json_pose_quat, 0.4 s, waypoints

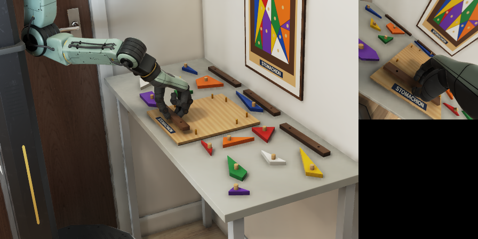R 340 -200 45, 0 1 -100, 100 -5 0, 18, tips 20 38 148, 31 76 150, 8 75 149, -13 51 68. Base. Camera -394 -1739 834, 40 81 -43, 88 -47 -6
{"arm": {"position": [0.340, -0.200, 0.045], "rotation": [0.002, -0.723, -0.690, -0.002], "gripper": 0.018, "thumb": [0.020, 0.038, 0.148], "index": [0.031, 0.076, 0.150], "middle": [0.008, 0.075, 0.149], "ring": [-0.013, 0.051, 0.068]}, "base": [0.000, 0.000, 0.000]}

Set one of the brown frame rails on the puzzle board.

{"arm": {"position": [0.340, -0.199, 0.035], "rotation": [0.001, -0.724, -0.690, -0.002], "gripper": 0.003, "thumb": [0.022, 0.059, 0.142], "index": [0.030, 0.066, 0.147], "middle": [0.007, 0.065, 0.145]}}
